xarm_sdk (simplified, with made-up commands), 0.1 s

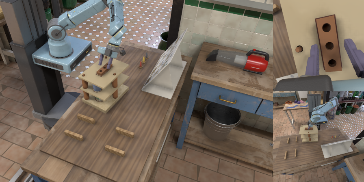R 528 -219 244, -9 -51 -86, -98 18 0, 44. Base. Camera 1020 -1167 1049, -23 70 -68, 93 35 4
arm.set_servo_cartesian([528.2, -219.0, 243.7, 180.0, -31.1, -100.1])
arm.set_gripper_position(517)
base.move(0.0, 0.0, 0.0)

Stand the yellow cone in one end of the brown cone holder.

arm.set_servo_cartesian([533.9, -197.7, 266.6, 180.1, -28.4, -97.8])
